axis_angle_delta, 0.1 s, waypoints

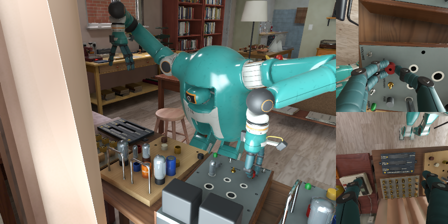R 363 -299 321, 0 0 -100, 0 100 0, 126, tips 0 -75 146, 12 74 147, -12 74 147. L 412 384 82, -8 0 -100, 99 11 -8, 10, tips 0 13 144, 12 -14 146, -12 -14 146. Base. Camera 1058 603 520, -70 -61 -36, -66 75 1

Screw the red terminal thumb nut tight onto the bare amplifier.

right position: 0.0 0.1 0.0
left position: 0.0 -0.2 -0.1; rotation: 0.02 0.00 -1.00 37.1; gripper: 0.0; thumb: 0.0 -2.8 -1.6; index: 0.0 2.5 -1.2; middle: 0.0 2.6 -1.3
base: 0.0 0.0 0.0
